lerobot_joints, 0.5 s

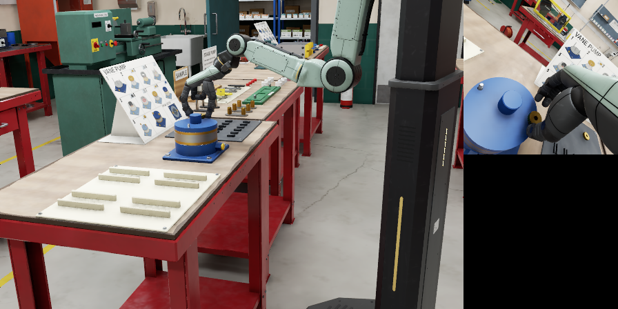R joints -7 1 108 9 -67 -13, 584 113 123, 10 3 -99, 94 34 10, 48, tips 20 19 149, 31 86 150, 9 85 150, -13 48 80. Torso joints 813. Base. Camera -507 1352 490, 58 -76 -30, -80 -60 -2
{"j1.pos": -7.1, "j2.pos": 0.5, "j3.pos": 108.1, "j4.pos": 9.2, "j5.pos": -66.8, "j6.pos": -13.0, "grip.pos": 42, "thumb_x.pos": 19.6, "thumb_y.pos": 18.5, "thumb_z.pos": 149.5, "index_x.pos": 30.9, "index_y.pos": 86.1, "index_z.pos": 150.3, "middle_x.pos": 8.5, "middle_y.pos": 85.5, "middle_z.pos": 149.8, "ring_x.pos": -13.4, "ring_y.pos": 48.0, "ring_z.pos": 79.8, "t1.pos": 813.4, "forward.pos": 0.0, "left.pos": 0.0, "turn_left.pos": 0.0}

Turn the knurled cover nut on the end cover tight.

{"j1.pos": -9.0, "j2.pos": 3.0, "j3.pos": 105.1, "j4.pos": 8.0, "j5.pos": -66.0, "j6.pos": -11.0, "grip.pos": 30, "thumb_x.pos": 21.9, "thumb_y.pos": 31.9, "thumb_z.pos": 148.2, "index_x.pos": 31.0, "index_y.pos": 85.9, "index_z.pos": 150.2, "middle_x.pos": 8.5, "middle_y.pos": 85.5, "middle_z.pos": 149.8, "ring_x.pos": -13.4, "ring_y.pos": 48.0, "ring_z.pos": 79.9, "t1.pos": 813.4, "forward.pos": 0.0, "left.pos": 0.0, "turn_left.pos": 0.0}
